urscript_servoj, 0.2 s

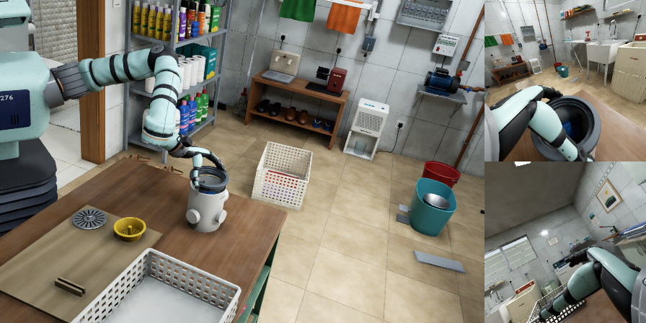R joints 23 48 17 122 -110 43 -133, 519 -246 277, 30 95 -6, 91 -27 30, 81, tips 13 -10 103, 18 89 104, 3 90 105. L joints 122 73 -119 97 -147 104 -43, 603 422 152, 57 19 -80, 32 -95 -1, 81, tips 13 20 98, 18 -97 100, 4 -95 103. Torso joints 184. Base. Camera 1340 -187 726, -63 62 -47, 63 76 16
servoj([0.4094, 0.8336, 0.2949, 2.1321, -1.9120, 0.7502, -2.3128]) # right
rq_move(0) # right
set_thumb([0.013, -0.010, 0.103]) # right
set_index([0.018, 0.089, 0.104]) # right
set_middle([0.003, 0.090, 0.105]) # right
servoj([2.1215, 1.2657, -2.0855, 1.6868, -2.5584, 1.8235, -0.7586]) # left
rq_move(0) # left
set_thumb([0.013, 0.020, 0.098]) # left
set_index([0.018, -0.097, 0.100]) # left
set_middle([0.004, -0.095, 0.103]) # left
set_torso([0.184])
set_base([0.000, 0.000, 0.0000])

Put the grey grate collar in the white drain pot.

servoj([2.1067, 1.2637, -2.0927, 1.7203, -2.6145, 1.8215, -0.6816]) # left
set_thumb([0.012, 0.013, 0.101]) # left
set_index([0.017, -0.086, 0.104]) # left
set_middle([0.005, -0.088, 0.104]) # left
